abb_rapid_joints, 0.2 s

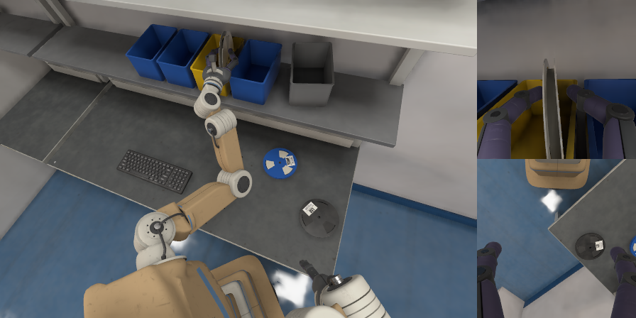R joints 154 -17 -123 71 -56 71 93, 347 6 492, 0 0 -100, 0 100 0, 126, tips 0 -74 146, 0 74 147. L joints 61 16 44 102 29 -55 32, 422 767 587, 56 83 0, 83 -56 -5, 24, tips 0 20 146, 0 -20 146. Torso joints 436. Camera 258 85 1105, 8 47 -88, 92 -38 -12
T_ROB_R: MoveAbsJ [153.8,-17.2,-122.6,71.1,-55.7,71.4,93.4], vmax, fine, tool0;
T_ROB_R: g_MoveTo 126.1;
T_ROB_R: Set_thumb [0.0,-74.4,146.1];
T_ROB_R: Set_index [0.0,73.6,146.7];
T_ROB_L: MoveAbsJ [61.4,16.1,43.8,102.4,28.7,-54.6,32.3], vmax, fine, tool0;
T_ROB_L: g_MoveTo 23.8;
T_ROB_L: Set_thumb [0.0,20.2,145.9];
T_ROB_L: Set_index [0.0,-20.2,146.1];
Set_torso [435.8];

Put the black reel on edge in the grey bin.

T_ROB_L: MoveAbsJ [61.4,15.6,41.1,102.7,32.4,-54.1,30.8], vmax, fine, tool0;
T_ROB_L: g_MoveTo 33.0;
T_ROB_L: Set_thumb [0.0,25.3,145.6];
T_ROB_L: Set_index [0.0,-25.1,146.1];
